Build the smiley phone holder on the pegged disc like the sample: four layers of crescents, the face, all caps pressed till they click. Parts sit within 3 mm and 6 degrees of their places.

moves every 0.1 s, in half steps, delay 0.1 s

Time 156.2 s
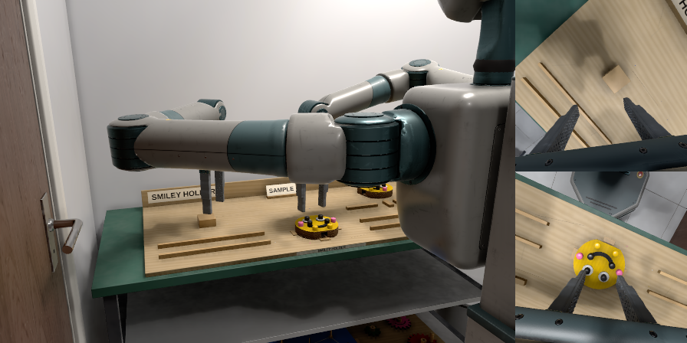C516 R539606531500600501414500449075e618519556 L467607531500600500525500597090e442541449

R663464490
R670486488499500498500
R669496489
R659500488e638494507
R629500489
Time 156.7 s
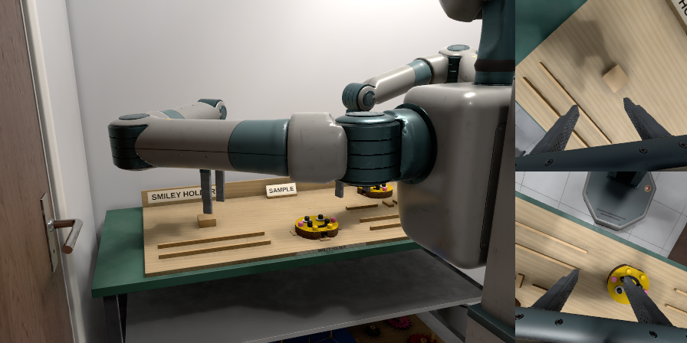C516 R569598530499600501414499449089e646511561 L468606531500600500525500597090e442541449

R594500492
R555500494
hold
hold
hold
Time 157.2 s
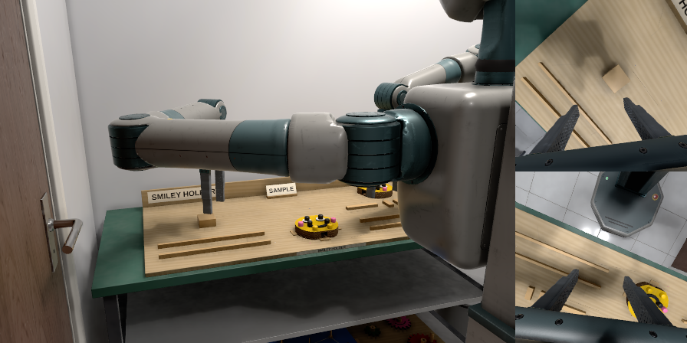C516 R587598529499600500414500449089e663510561 L468606530500600500525500597090e442541449

hold
hold
hold
hold
hold
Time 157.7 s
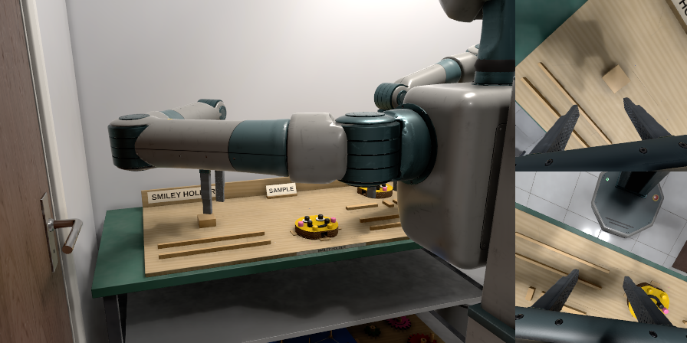C516 R587598528500600500414500449089e663510561 L468607531500600500525500597090e442541449

hold
hold
hold
hold
hold
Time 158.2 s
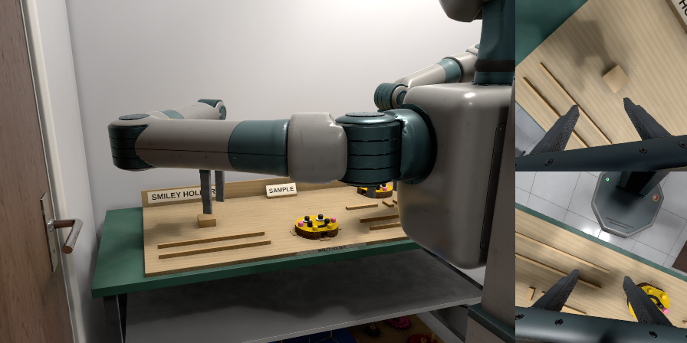C516 R587598528500600500414500449089e663510561 L468607531500600500525500597090e442541449

done
